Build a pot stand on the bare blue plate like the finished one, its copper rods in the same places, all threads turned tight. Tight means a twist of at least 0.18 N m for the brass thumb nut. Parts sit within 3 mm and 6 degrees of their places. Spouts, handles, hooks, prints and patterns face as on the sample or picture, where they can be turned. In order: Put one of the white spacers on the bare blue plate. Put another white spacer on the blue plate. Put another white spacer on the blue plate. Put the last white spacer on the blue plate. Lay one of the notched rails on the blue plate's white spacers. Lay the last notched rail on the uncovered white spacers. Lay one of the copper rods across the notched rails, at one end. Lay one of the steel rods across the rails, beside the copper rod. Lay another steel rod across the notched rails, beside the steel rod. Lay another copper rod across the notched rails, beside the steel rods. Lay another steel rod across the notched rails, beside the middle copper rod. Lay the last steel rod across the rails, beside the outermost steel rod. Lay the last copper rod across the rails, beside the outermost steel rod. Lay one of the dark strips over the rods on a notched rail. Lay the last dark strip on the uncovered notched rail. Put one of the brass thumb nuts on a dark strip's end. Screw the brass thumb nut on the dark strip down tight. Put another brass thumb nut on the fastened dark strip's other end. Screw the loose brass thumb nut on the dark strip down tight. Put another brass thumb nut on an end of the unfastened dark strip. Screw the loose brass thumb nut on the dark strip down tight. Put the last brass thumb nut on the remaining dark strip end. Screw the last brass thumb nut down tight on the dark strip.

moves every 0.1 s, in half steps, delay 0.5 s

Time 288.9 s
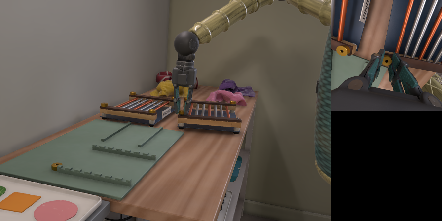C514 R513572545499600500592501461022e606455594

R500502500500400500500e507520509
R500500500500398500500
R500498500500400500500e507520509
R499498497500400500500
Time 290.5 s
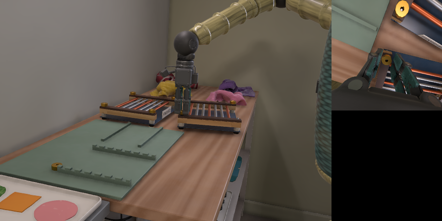C514 R513572545500600500498500600032e609464598

R500502500500400500500e503510503
R501500498500400500500
R501498498500400500500e505510504
R499498497500398500500
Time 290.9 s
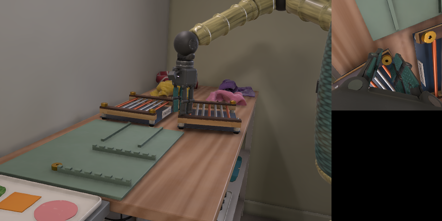C514 R513572545500600500428500570032e610467599

R500500500498398499500e503512503
R500500500498400499500
R501500498500398500500e503510503
R499498497500398500500
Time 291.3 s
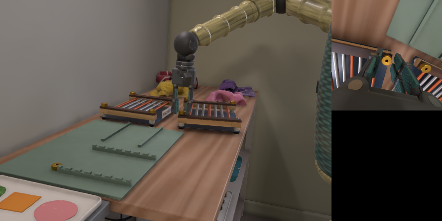C514 R513572545500600500400500500032e610469600

R501500498500400500500e501508503
R500500500499400502500
R500500500499398502483e507512505
R500498500500426500500
